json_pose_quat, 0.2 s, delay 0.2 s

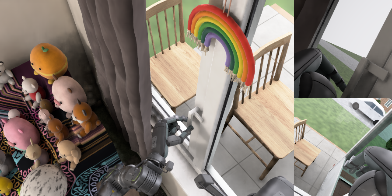R 592 55 1618, 0 0 -100, 100 0 0, 114, tips 18 -13 147, 25 124 148, 5 125 149, -15 125 145, -33 123 122. L 703 408 1291, 94 -5 -34, -17 -93 -32, 3, tips 19 -39 148, 19 -70 149, 8 -52 84, -12 -47 74, -25 -47 67. Camera 361 46 2291, 25 46 -86, 83 -56 -6
{"right": {"position": [0.592, 0.055, 1.618], "rotation": [0.001, -0.707, -0.707, 0.002], "gripper": 0.114, "thumb": [0.018, -0.013, 0.147], "index": [0.025, 0.124, 0.148], "middle": [0.005, 0.125, 0.149], "ring": [-0.015, 0.125, 0.145], "little": [-0.033, 0.123, 0.122]}, "left": {"position": [0.703, 0.408, 1.291], "rotation": [0.084, -0.801, 0.164, -0.570], "gripper": 0.003, "thumb": [0.019, -0.039, 0.148], "index": [0.019, -0.070, 0.149], "middle": [0.008, -0.052, 0.084], "ring": [-0.012, -0.047, 0.074], "little": [-0.025, -0.047, 0.067]}}

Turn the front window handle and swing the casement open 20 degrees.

{"left": {"position": [0.703, 0.437, 1.299], "rotation": [0.220, -0.790, 0.209, -0.532], "gripper": 0.000, "thumb": [0.019, -0.060, 0.141], "index": [0.022, -0.051, 0.142], "middle": [0.008, -0.052, 0.079], "ring": [-0.012, -0.048, 0.070], "little": [-0.025, -0.048, 0.063]}}
